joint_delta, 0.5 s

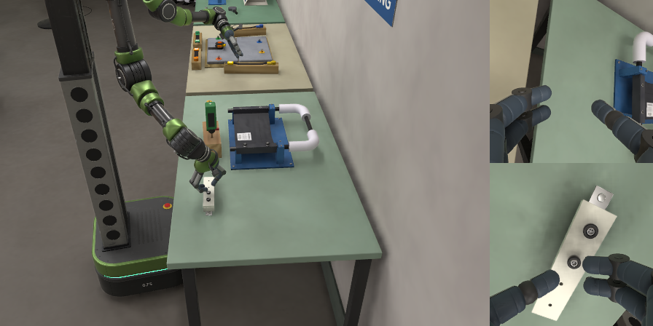R joints 65 0 75 43 -76 84, 305 -523 56, 2 1 -100, -94 -34 -2, 21, tips 0 -20 129, 12 19 130, -12 18 131. L joints 31 27 52 68 -104 48, 610 324 210, 38 -49 -79, -15 -87 47, 41, tips 0 30 145, 12 -29 146, -12 -29 146. Torso joints 833. Base. Camera 151 -1790 1049, 18 80 -57, 97 -23 -1

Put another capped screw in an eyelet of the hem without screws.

R498504485502512491499t500500500i500500500m500500500 L500500500500500500501t500500500i500500500m500500500 B500500500
